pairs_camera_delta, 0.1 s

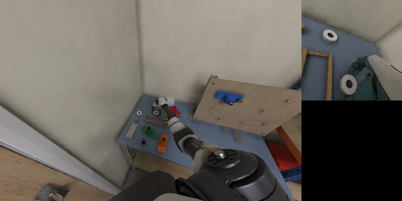R 51 108 928, 0 74 67, -66 -50 56, 62, tips 15 8 125, 24 85 125, 6 85 125, -10 40 66, -22 39 59. Base. Head -30 42. Camera 1544, 0 -74 -67

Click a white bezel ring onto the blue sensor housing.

position x=+0 y=+4 z=+3 rotation rx=+0.2 ry=+0.1 rz=+0.0 grip=+1 index index_x=+0 index_y=+0 index_z=+0 middle middle_x=+0 middle_y=+1 middle_z=+0 ring ring_x=+0 ring_y=+0 ring_z=+0 little little_x=+1 little_y=+0 little_z=+0 | base forward=+0 left=+0 turn_left=+0.0
